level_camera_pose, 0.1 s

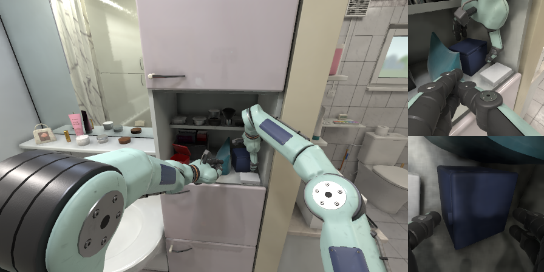R 226 441 776, 14 85 51, -8 -50 86, 113, tips 0 -68 176, 15 68 178, -15 67 178. L 78 419 622, 64 36 68, 71 5 -70, 0, tips 0 -28 171, 15 -31 190, -15 -31 191. Camera 515, 0 40 92, 100 0 0
R557610444514585551492450586113t500500500i500500500m500500500 L520605406564536568571505430000t500500500i500500500m500500500

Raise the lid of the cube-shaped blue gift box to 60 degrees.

R557611445515586549492451587094t500512500i500490500m500490500 L530608408571530564564511424000t500487490i500512499m500513497
